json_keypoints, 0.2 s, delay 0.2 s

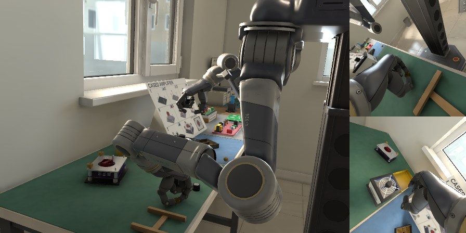R 371 -125 171, 8 2 -100, 85 52 8, 15, tips 17 26 107, 17 68 108, 6 43 74, -10 40 66, -22 39 60. L 269 214 -3, -5 -9 -99, 48 87 -10, 3, tips 18 -33 106, 18 -59 108, 6 -44 68, -10 -40 60, -21 -39 54. Base. Camera 6 882 386, 38 -90 -21, -92 -40 5
{"right": {"points": [360.3, -127.9, 290.7, 355.8, -134.0, 169.7, 385.3, -116.1, 172.6], "thumb": [17.4, 25.9, 106.8], "index": [17.3, 67.9, 108.2], "middle": [6.1, 43.2, 73.9], "ring": [-9.8, 40.1, 65.8], "little": [-21.6, 39.2, 59.7]}, "left": {"points": [274.5, 224.7, 116.3, 274.4, 224.1, -4.2, 263.4, 204.1, -1.9], "thumb": [17.7, -33.2, 106.1], "index": [18.4, -58.6, 107.7], "middle": [6.4, -43.7, 67.6], "ring": [-9.5, -40.0, 60.1], "little": [-21.0, -39.2, 54.5]}, "base": [0.0, 0.0, 0.000]}

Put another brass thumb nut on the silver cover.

{"right": {"points": [360.5, -127.8, 290.6, 355.9, -133.9, 169.6, 385.4, -116.1, 172.5], "thumb": [17.4, 26.0, 106.8], "index": [17.3, 68.4, 108.1], "middle": [6.1, 43.2, 74.1], "ring": [-9.9, 40.0, 65.4], "little": [-20.9, 39.0, 59.2]}, "left": {"points": [286.4, 224.0, 139.7, 285.6, 222.0, 19.3, 277.1, 204.0, 21.3], "thumb": [18.0, -38.8, 103.8], "index": [19.4, -51.6, 104.7], "middle": [6.4, -43.7, 63.1], "ring": [-9.5, -41.0, 57.1], "little": [-21.2, -40.5, 51.4]}, "base": [0.1, 0.0, 0.000]}
